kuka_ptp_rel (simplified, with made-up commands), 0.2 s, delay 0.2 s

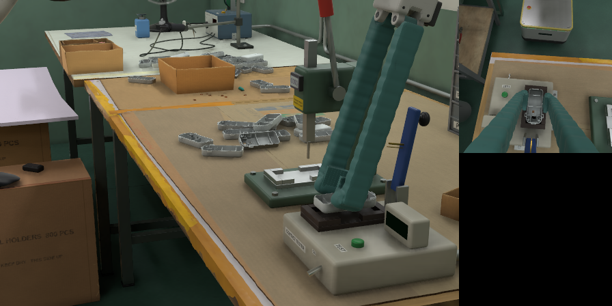R joints 3 56 35 -1 107 -2, 1057 -65 853, -31 1 -95, 3 100 0, 40. Torso joints 229. Camera 605 -979 1220, 28 91 -30, 96 -29 -1

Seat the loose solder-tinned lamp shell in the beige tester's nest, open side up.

PTP_REL {A1 0.02, A2 0.01, A3 0.50, A4 -0.01, A5 -0.51, A6 -0.02}
GRIP(36.6)
